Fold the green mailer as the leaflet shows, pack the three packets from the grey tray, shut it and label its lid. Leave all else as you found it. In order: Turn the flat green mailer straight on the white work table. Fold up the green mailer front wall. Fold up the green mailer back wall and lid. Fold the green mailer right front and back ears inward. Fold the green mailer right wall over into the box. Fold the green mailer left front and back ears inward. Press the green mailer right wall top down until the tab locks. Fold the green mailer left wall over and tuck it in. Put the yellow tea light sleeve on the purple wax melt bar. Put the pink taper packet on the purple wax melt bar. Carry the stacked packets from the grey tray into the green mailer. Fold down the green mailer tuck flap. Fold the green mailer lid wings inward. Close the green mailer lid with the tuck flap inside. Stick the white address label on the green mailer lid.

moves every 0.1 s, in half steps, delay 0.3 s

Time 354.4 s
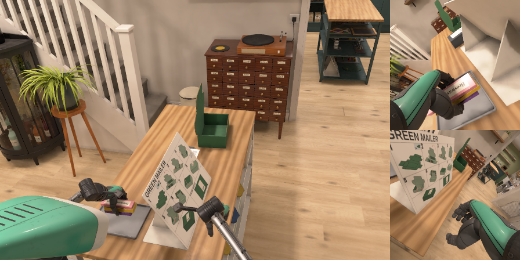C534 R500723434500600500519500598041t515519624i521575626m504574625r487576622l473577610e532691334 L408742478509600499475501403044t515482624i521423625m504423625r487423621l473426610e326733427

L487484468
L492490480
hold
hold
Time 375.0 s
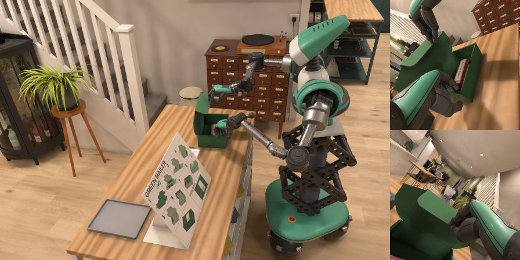C534 R508720648442581510420441513000t514539623i522548625m504548624r488550621l473552609e583693721 L525750609491598515550518415028t515475624i521432626m504432625r488431622l473429609e595726521

R539476507m500501500
R546474520t501503499i500503500m500502500r499501500l500501500 L496490496501498499500
R556474546t500497500i501509502m500507501r499507501l499506501 L488458487506492495500m500498502
R560474573496500498500t500489500i501517502m500515501r500514501l500510500 L475434479512488489500m500500501
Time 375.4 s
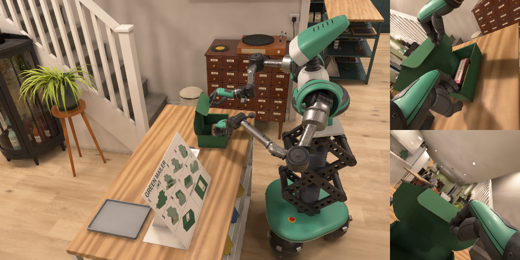C534 R511722649434574511427433512000t513539624i521548625m504549625r488550621l472553609e583696722 L525750609491598515550518415028t515475624i521432626m504432625r488431622l473429609e595726521

R552476585489496494500t500485500i501519501m500512499r500517500l500512500e583484589 L470438476518482484500
R531480583479492489500t501489500i500515499m500512500r500511500l499511500e596482586 L465456478521478481500m500501499
R505486570472490485500i499508499l501508500e592486570 L463466477522476480500
R485492555467490482500r500501500e581490555 L460468477523478478500
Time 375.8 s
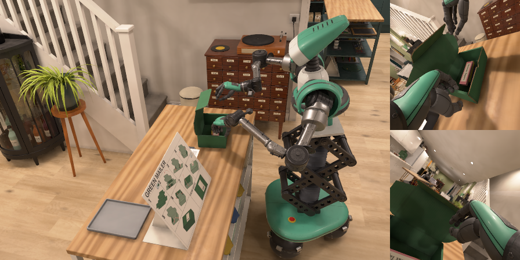C534 R522717659434575509426434513012t513532624i522558627m504560626r487561622l472561610e591694732 L522742606495598520555520419029t515475624i521432626m504431626r488431622l473429609e594724520

R474496549464488482500m500501500 L460472477523478478500
R473496547464488482500 L461472479522476480500
R474496549464488482500t501501501i500499500 L463470477522476480500
R474496549465488483500 L464472476522476480500
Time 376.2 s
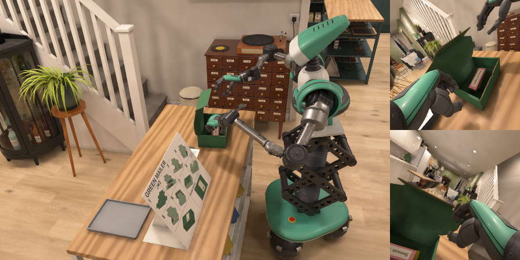C534 R523715670442581493420444519029t514525624i521569626m504568626r487568622l473570610e608691747 L516735603504594533569522431029t515475624i521432626m504431625r488431622l473429609e592723521

R473496547465488483500 L464472476523476478500
R473498547465488483500 L463472477522476480500
R473498547464488482500 L464472479522478480500
R473498547464490482500 L464472479522478480500
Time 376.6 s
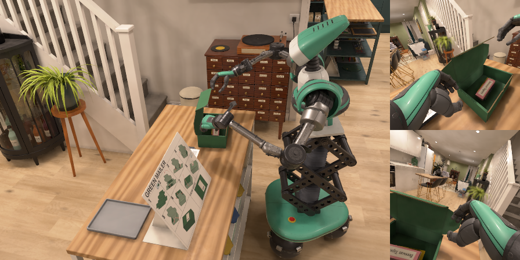C534 R518714680455582465411462524028t515525625i521568626m504568625r487569622l473571610e620690752 L507728598511585551583520449029t515475624i521432626m504431625r488431622l473429609e590724523

R473498547464490482500 L464472479523476478500
R473500547465488483500 L464474479523476478500
R471500546465488483500 L463472480522476480500
R463506537468490483500 L458476490521478481500
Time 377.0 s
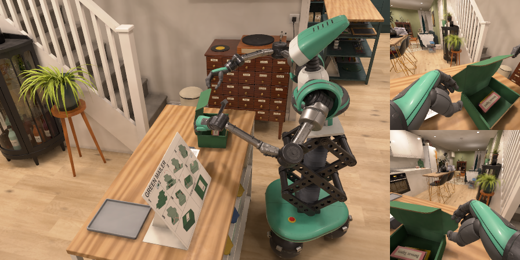C534 R513714688468576444406477524028t515525625i521568626m504568625r487569622l473571610e624690754 L501723595514576564592514463029t515475624i521432626m504431625r488431622l473429609e588723524

R446514515474490486500 L451486515516482485500
R441520498481492491500 L454496529512488489500
R462516494 L472498523506494495500
R487506498496500498500 L491498508
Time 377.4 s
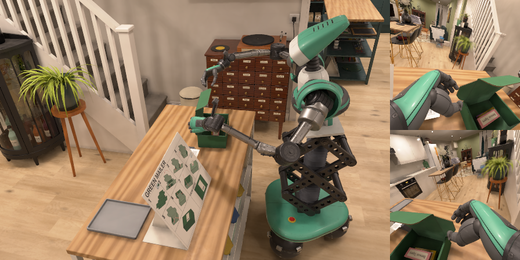C534 R506714696482562424402496519028t515525625i521568626m504568625r487569622l473571610e621691753 L492717592513561578598503482029t515475624i521432626m504431625r488431622l473429609e585722526

hold
hold
hold
hold
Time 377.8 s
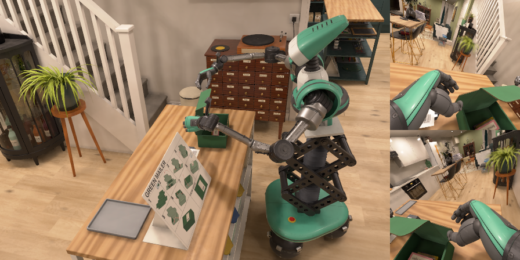C534 R499717696487557419401500516028t515525625i521568626m504568625r487569622l473571610e613695749 L486716596512557581599500486029t515475624i521432626m504431625r488431622l473429609e580722531

Re501492501 L499502499
R500500503 L499502499
hold
hold
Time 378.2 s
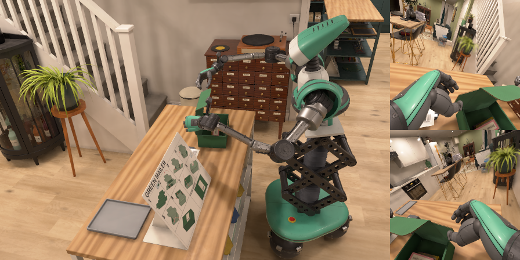C534 R500717696487557419401500516028t515525625i521568626m504568625r487569622l473571610e613695749 L487716596512557581599500486029t515475624i521432626m504431625r488431622l473429609e580722531

hold
R495508488 L494508511
R490516477 L491516522
R488524467 L492522529
R491524467 L498524530
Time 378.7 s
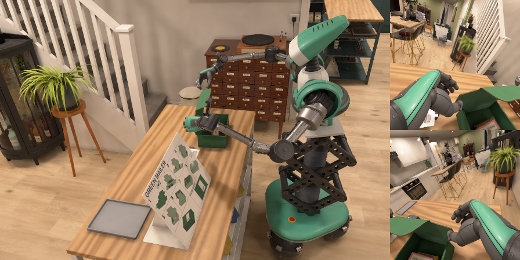C534 R500717696487557419401500516028t515525625i521568626m504568625r487569622l473571610e613694749 L486717596512557581599500486029t515475624i521432626m504431625r488431622l473429609e580723531

R494522467 L503524530
R497518470 L506520530
R498512480 L504512519
hold
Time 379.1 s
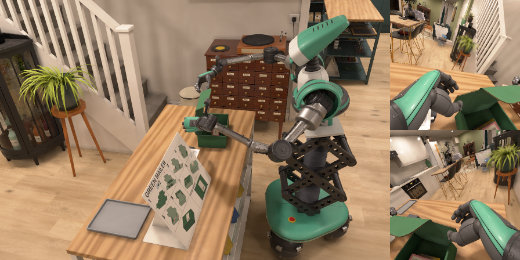C534 R497721690487557419401500516028t515525625i521568626m504568625r487569622l473571610e610695747 L485721601512557581599500486029t515475624i521432626m504431625r488431622l473429609e579724534

hold
Rt500504500i500496500m500497500r500497500l500498500 Lt500498500i500504500m500503500r500503500l500503500
Rt500506500i500494500m500495500r500494500l500496500 Lt500496500i500506500m500505500r500506500l500505500
Rt500506500i500494500m500495500l500495500 Lt500496500i500507500m500505500l500505500
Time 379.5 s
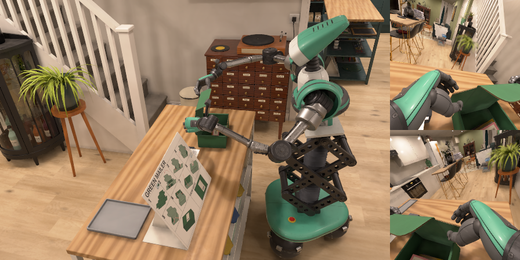C534 R497723686487557419401500516028t515525625i521568626m504568625r487569622l473571610e608696746 L485723605512557581599500486029t515475624i521432626m504431625r488431622l473429609e579726535

Rt500506500i500493500m500495500r500494500l500495500 Lt500496500i500507500m500505500r500506500l500505500
Rt500506500i500494500m500495500r500494500l500494500 Lt500496500i500507499m500505500r500506500l500505500
Rt500506500i500493500m500495500r500494500l500494500 Lt500496500i500507499m500505500r500506500l500505500
Rt500506500i500493500m500495500r500494500l500494500 Lt500496500i500506500m500505500r500506500l500505500
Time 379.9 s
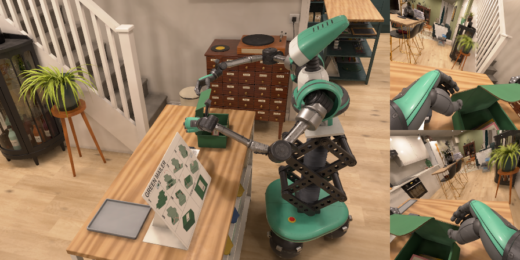C534 R497723686487557419401500516018t515530625i521563626m504564625r487564622l473567610e608696746 L485723605512557581599500486020t515472624i521437626m504436625r488436622l473433609e579726535

Rt500506499i500493499m500495499r500494500l500494500 Lt500496500i500505500m500505500r500506500l500505500
Rt500506499m500494500r500495500l500494500 Lt500496500i500499500m500506500r500505500l500505500
Rt500502499i500498499m500495500r500499499 L501500501t500496500m500506499l500506500
Rt500505499i500498499m500501500r501498499l500495499 Lt499496500m500504500
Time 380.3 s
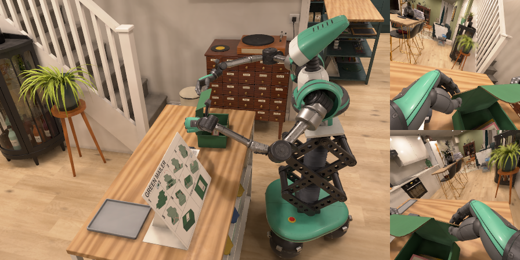C534 R497723686487557419401500516004t515537625i521555626m504558626r487556622l473559610e608696746 L485723605512557581599500486009t515467624i521445626m504442626r488444622l473440609e579726535

Rt501510497i499496499m500501499l500496500 Lt499495500m500501500
Rt501514496i499494498m500500499l500497500 Lt500497499i500503499m501501499r500504500l500504500
Rt501515495i499492497m500498499 Lt501493497i500506498m501503498
R500500500500504500500t501514495r500497499 L501500501500498500500t501490496i499507498m501505497r500503499
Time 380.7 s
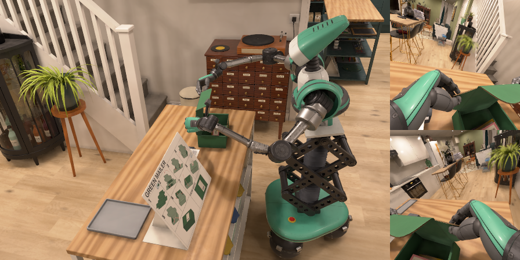C534 R497723686487557419401500516001t515537625i521552626m504553626r487554622l472553609e608696746 L486723605511557581599500486002t515463625i521444626m504447626r488449622l472447609e579726535

R507500499501516499500t501513495 L507500499500486500500r500502499
R514502498501528499500 L514500498500472500500r500502499
R521502497500534500500 L520500498500464500500
R521502494500534500500 L520500501500464500500t501490496e532500467
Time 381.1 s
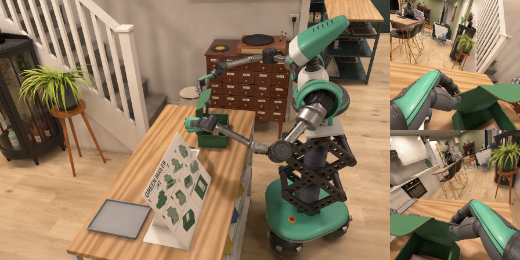C534 R497723686486557419401500517000t515539625i521552626m504554625r487554622l472550609e609696747 L486723605511557581599500486000t515462624i521447625m504448625r487451622l472450610e579726535

R520502492499536499500e519504509 L518500502500464497500
R517504492499538499500e513520505 L518502502500464497500
R517504492500538500500 L520502504501464499500
R517502492500538500500 L521502505500464500500
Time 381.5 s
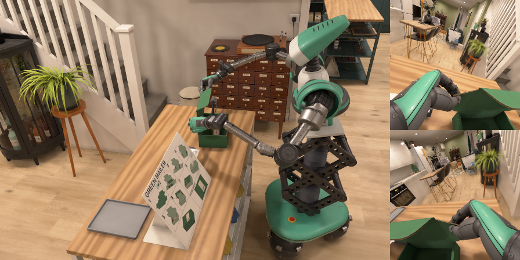C534 R500723686469558424407500537000t515539625i521552626m504554625r487554622l472550609e613690749 L488723604493558581600501508000t516462624i520448625m505447625r487451622l473451609e586727529

R517504489500538500500 L521502508501464499500i500502499r501504498
R517504486499538499500 L522502512501462499500
R520504484499538499500 L525504515501462499500
R521504481500538497500 L526504517501464499500
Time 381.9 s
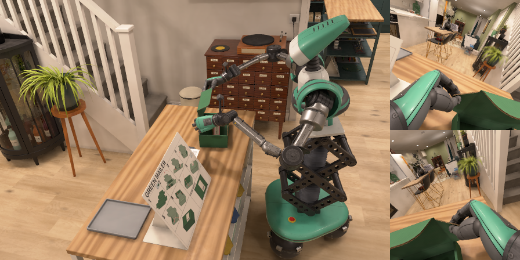C534 R503723685451558435420499560000t515539625i521552626m504554625r487554622l472550609e615694750 L491723604473558577595501532000t515462624i520448625m505447625r487450623l473451609e590729527

R521504475501538499500 L528504521500464497500
R521504467501538499500e443508465 L529504528500464497500
R520506457500536500500 L530506538501464499500
R519506450500532497500 L531506545501468499500
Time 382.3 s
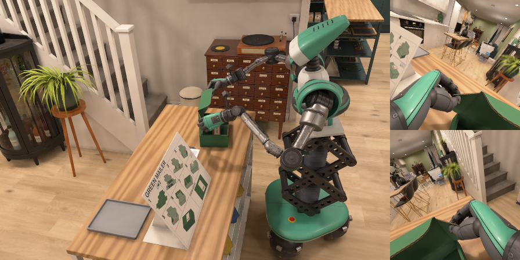C534 R506723682435557449438500579000t515539624i521553626m504554625r487553622l472550609e611696748 L496723606454557568583501555000t515462624i520448625m505447625r486449623l473451609e592735531

R516508444500524497500 L529508549501474499500
R513510441501518499500t499512496r500499500 L528510551500482500500e482514555
R522522453501510507500t498511496 L530518535501490507500t500491497i500506498e505514523
R532532470502504514500 L536528515502496514500e529516490
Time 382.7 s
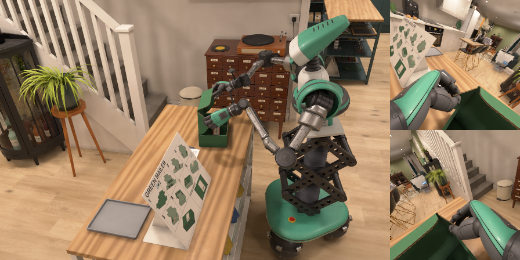C534 R510724676424557467460499592000t516540624i521555626m504553625r488551621l472550609e600699740 L501724611439557555567501574000t516461623i520447625m505447625r487452622l473451609e589741542

R539542480504498519500e511546498 L541538503504502519500m499503500
R537544484504496519500e518560499 L540542501503504521500
R533548488504496519500e524564499 L534546498502504520500
R531552493504496519500t496510496m500498499r500499500e528560501 L528548495504504519500t497489497m500501499
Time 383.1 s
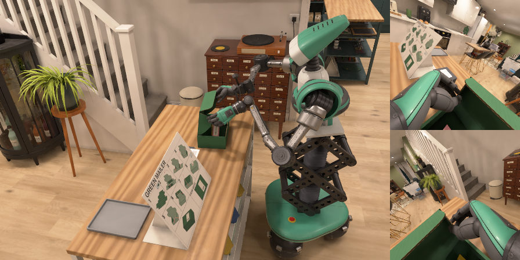C534 R514726669418552476470497595001t517540625i521558627m504553625r488550621l472550609e593702733 L507726616430552549559503581002t518463624i521444626m505448625r488454621l473451609e589744547

R527552497504496519500e534556504 L524548491504504519500
R525552501505496517500t498508497i499488496m500499499e537550504 L522548488502504520500
R515538502504496510500t500503499i500496499e528534504 L514534492
Rt501500500i500501500m500501500r500501500e513514502 L504516499
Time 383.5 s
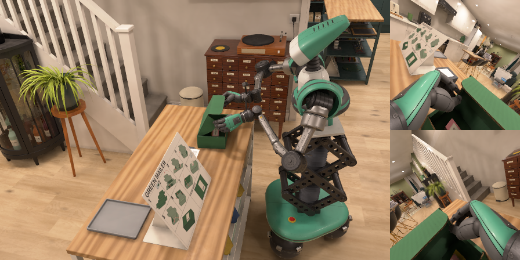C534 R521733668411539476470489595001t517540624i522558627m504553625r488550621l472550609e598713734 L515733615424540551559510580002t517463624i521443626m503449625r488454621l473451609e600746539

Rt501499500i500502500m500502500r500502500l500502500
Rt500498500i499502500m500502501r500503500l500503500 L498504504499502499500
R500504500t500497500i499502499m500503500r500504500l500503500
Rt500495500i499505499m500505500r500507500l500505500
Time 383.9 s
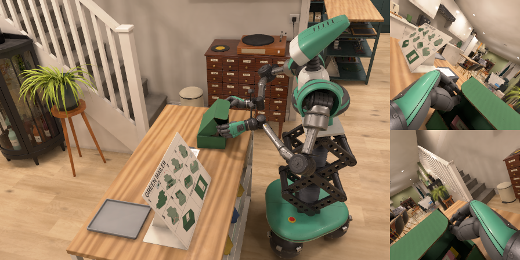C534 R525739668408532475469485594002t517539624i522559628m504554624r488550621l472550609e603720734 L518739613421532552558515580001t516462624i521443626m503449625r488454621l473451609e606746534

R500500500500500500500t499494500i500505498m500508500r500508500l500513500
Ri500503498m500508501r500508500l500511500
Rt499498500i500500498m500504501 Lt499491496i499510496
Rt499499500i500498499m500499500
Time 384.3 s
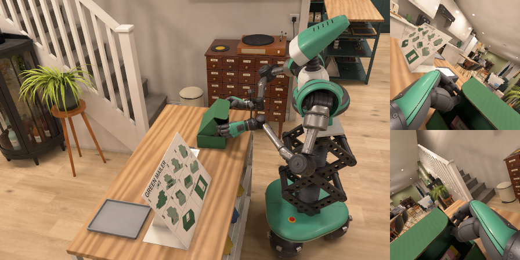C534 R525739668409532475469485594010t517536624i521563627m504558625r488555621l472554609e603720734 L518739613421531552559515580001t516461624i521443626m503448625r488454621l473451609e606746534

Ri500497500
R503498503t499497500i500498500m500501500r500503500l500502500
R526486517500496494500e529498525
R548472531502490487500t500497500i500500499m500503500r500503500l500503500e561492547
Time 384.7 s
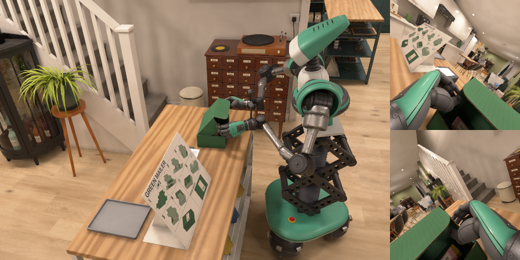C534 R525739668409532475469485594018t516532624i521566625m504564625r488562621l472565609e603720734 L518739614421532553559515579000t516462624i521444626m503449625r488454621l473451609e606746534

R545466540505484479500t500496500i500504500m500504500r500504500l500505500e569470559
R526468536508480473500t500498500i500503501m500502500r500502500l500503500
R510470529510476469500t500493500i500507501m500506500r500507500l500507500
R505472526508476468500t500498500i500502500m500502500r500502500l500502500
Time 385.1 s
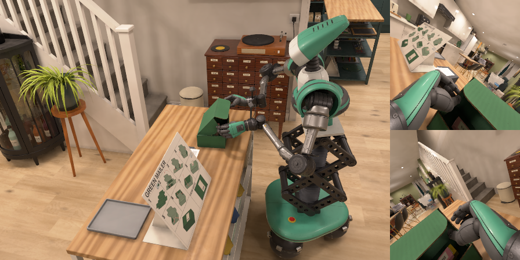C534 R529737671411536473466486593021t515529624i521564625m504565625r487565621l472567609e608720739 L518739613421532553559515579000t515462624i521445625m503449625r488454621l473451609e606746534

R503470524508476468500t500493500i500506500m500506500r500506500l500506500
R502470523508476468500t500498500i500501500m500501500r500501500l500501500
R499470517510476469500t500494500i500506500m500506500r500506500l500506500
R495470513512476469500t500499500i500501500m500502500r500501500l501501500
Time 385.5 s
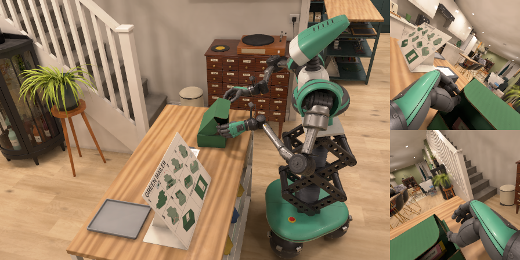C534 R534732677425555463449489586032t515523624i521571625m504570625r487571621l472573609e619709749 L518739614421532553559515579000t515462624i520445625m503449625r488454621l473451609e606746534

R490470501515474472500t500494500i500506500m500506500r500506500l501506500
R486468491517474474500t500494500i500506500m500506500r500506500l500506500
R482464478521474475500t500494500
R478462471522474477500
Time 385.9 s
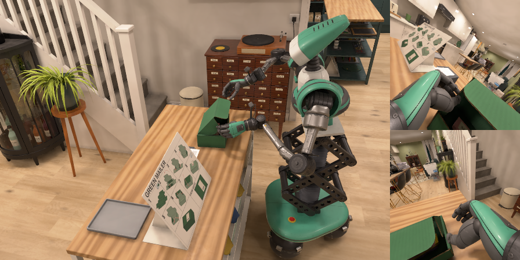C534 R534726680446572457434496575041t515519624i521575625m504575625r487576621l472578610e624699753 L518739614421532553559515579000t515462624i520445625m503449625r488454621l473451609e606746534

R476464465523472478500
R474466467523472481500e431474463
R474466464523474481500
R475468461523474481500
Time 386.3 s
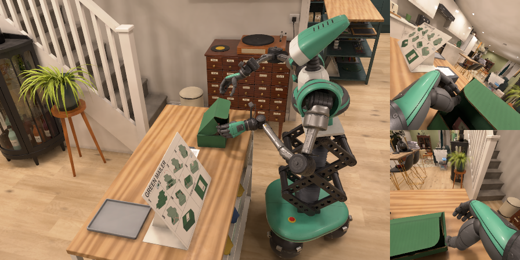C534 R532721678465584458423499564053t515513624i521581625m504581625r487581621l472583610e615696750 L518739614421532552559515579000t515462624i520445625m503449625r488454621l473451609e606746534

R475480450525472483500
R473496438526472487500
R473514424527472491500
R472526411528472495500e433486423
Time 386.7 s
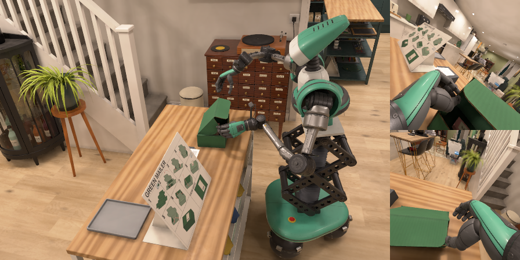C534 R528714670487594470412503547054t515512624i521581625m504581625r487581621l472584610e601691742 L518739614421532552559515579000t515462624i520445625m503449625r488454621l473451609e606746534

R472532406528472498500e438486416
R474532410526472498500e446488416
R482522440517482498500 Lt499491497i500509497m501500500
R492510474
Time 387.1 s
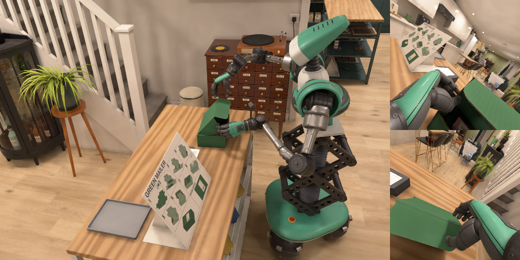C534 R523715656500599487404503529054t515512624i521581625m504581625r487581621l472584610e587688728 L518739614421532552559515579000t515462624i520445625m503449625r488454621l473451609e606746534

hold
R501500504499500501500
hold
R500506500
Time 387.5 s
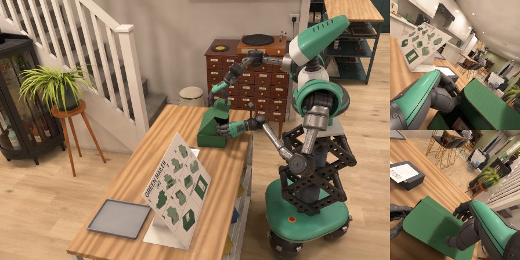C534 R519720643502600501401502516054t515512624i521581625m504581625r487581621l472584610e579686716 L518739614421532553559515579000t515462624i521446625m504449625r488454621l473451609e606746534

R497516500501502504500
R497528503501504507500
R497532503501504507500
R500526503500504506500 Lt499495498i500505498
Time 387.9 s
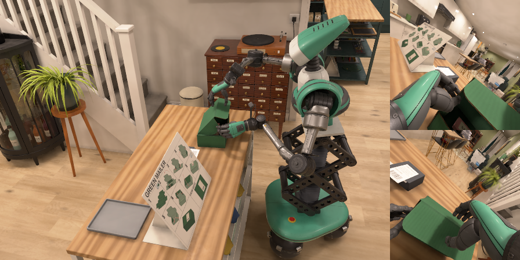C534 R519720644502600500401502516054t515512624i521581625m504581625r487581621l472584610e579686716 L518739614421532552559515579000t515462624i521445625m504448625r488454621l473451609e606746534

R500516500 Lt500499500i500501500
R500506500 Lt500501500i500499500m500499500r500499500l500499500
Lt500501500i500498500m500498500r500498500l500498500
Rt501500500 Lt500502500i500498500m500497500r500497500l500497500
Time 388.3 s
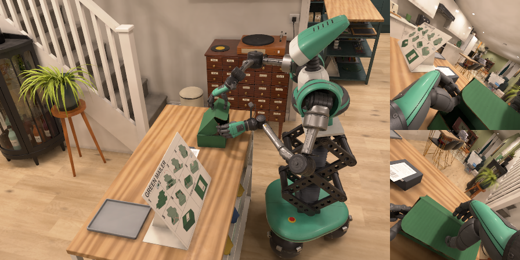C534 R518726644497600501402497519054t515512624i521581625m504581625r487581621l472584610e580689717 L518739614421532552559515579000t515462624i521445625m504448625r488454621l473451609e606746534

Lt500502500i500497500m500497500r500497500l500497500
Lt500505500i500494500m500492500r500492500l500493500
Lt500503500r500488501l500490500
Lm500494500r500488501l500493500
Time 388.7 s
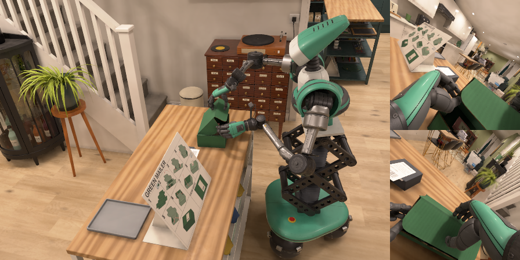C534 R518726644497600501402497519054t515512624i521581625m504581625r487581621l472584610e580689717 L518740614421533553559515579005t516464624i522443626m504446625r488452620l473449609e606746534

Li500499500l500493500
hold
Lt499501500
L509494486499502499500
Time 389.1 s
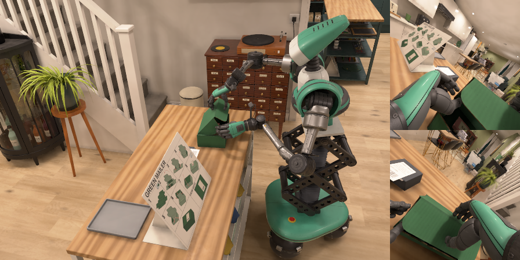C534 R518726644497600501402497519054t515512624i521581625m504581625r487581621l472584610e580689717 L518739614421533553559515579015t516468624i522437626m504439625r488440621l473439609e606746534

L528480457497506494500
L535470440492512488500t500502500i499499500m500499500r500498500l500498500
L518470443486518483500
L496472452484522477500t500502500i500498500m500498500r500498500l500498500e491404423
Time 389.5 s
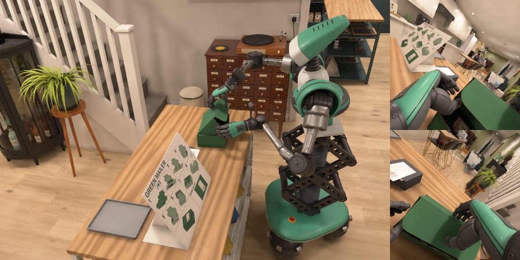C534 R518726644497600501402497519054t515512624i521581625m504581625r487581621l472584610e580689717 L518739613422533553560515579016t515469624i522437626m504437625r488437621l473435609e607745533

L486474458484524474500
L486472458483526472500t500502500i500498500m500497500r500498500l500498500
L487474460481526474500
R503506500503500506500 L489480461479522484500
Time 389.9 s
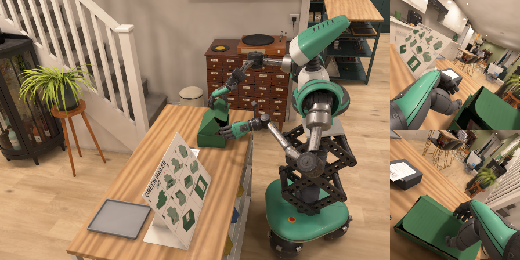C534 R518726644497600501402497519054t515512624i521581625m504581625r487581621l472584610e580690717 L522734602432545558570513571020t515471624i521436626m504436625r488435621l473433609e609731517

R506518500504500519500 L488494467477514502500
R508530500506500527500t499501500 L487508471472510517500
R507536499506500530500 L488512476469508526500
R506536500505500528500 L488514476471508527500
